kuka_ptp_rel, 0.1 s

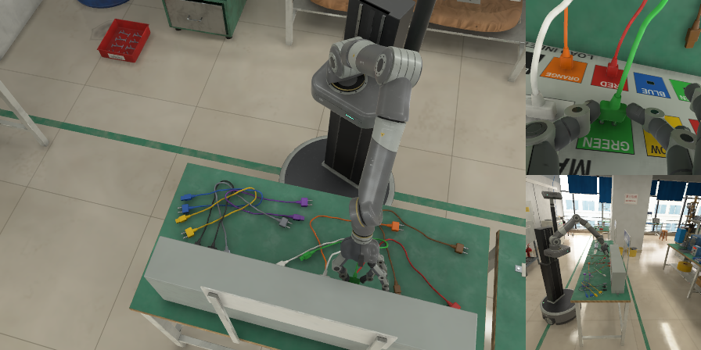R joints -58 43 -25 96 -137 -28 75, 600 425 983, 32 22 -92, -56 83 0, 30, tips 0 -28 175, 30 94 177, 0 26 178, -30 94 176. Torso joints 842. Base. Camera 1091 554 2471, -35 -35 -87, -64 77 -5

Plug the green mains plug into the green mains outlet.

PTP_REL {A1 0.16, A2 0.58, A3 -0.09, A4 -0.97, A5 0.12, A6 -0.56, A7 0.31}
GRIP(15.2)
